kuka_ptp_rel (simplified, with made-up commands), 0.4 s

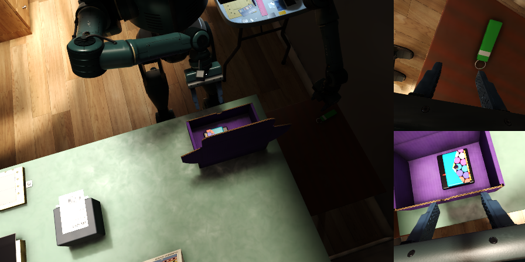R joints 113 8 -104 115 -105 81 -70, 412 32 419, 55 -1 -84, -2 -100 0, 68. L joints 58 67 -99 65 -85 50 -80, 394 541 86, 0 0 -100, 97 23 0, 56. Torso joints 440. Base. Camera 854 -88 1259, -39 6 -92, 28 96 -6

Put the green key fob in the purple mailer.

R: PTP_REL {A1 0.00, A2 0.05, A3 -0.01, A4 0.03, A5 -0.01, A6 -0.02, A7 -0.01}
L: PTP_REL {A1 0.03, A2 0.01, A3 -0.02, A4 0.05, A5 -0.05, A6 0.01, A7 0.06}
SET_base({forward 16.4, left 30.8, turn_left -0.23})
